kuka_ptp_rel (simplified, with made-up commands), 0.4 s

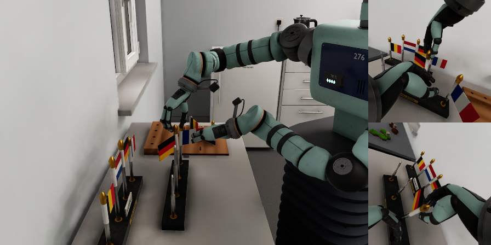R joints 49 62 -40 116 76 -90 75, 508 -229 205, -1 -1 -100, 99 15 -1, 26, tips 13 20 104, 20 59 105, 5 58 105. L joints 50 1 -66 89 8 -69 147, 431 -233 153, 17 -83 -53, -98 -20 0, 13, tips 13 -27 104, 18 -52 106, 4 -52 105. Torso joints 272. Base. Camera 841 601 589, -37 -85 -38, -92 40 -1

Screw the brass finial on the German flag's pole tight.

R: PTP_REL {A1 -0.56, A2 -1.19, A3 4.96, A4 -15.07, A5 31.72, A6 8.39, A7 -68.24}
R: GRIP(26.1)
L: PTP_REL {A1 -0.06, A2 0.03, A3 -0.08, A4 -0.13, A5 -0.12, A6 0.19, A7 0.06}
L: GRIP(13.2)
SET_torso({t1 0.9})
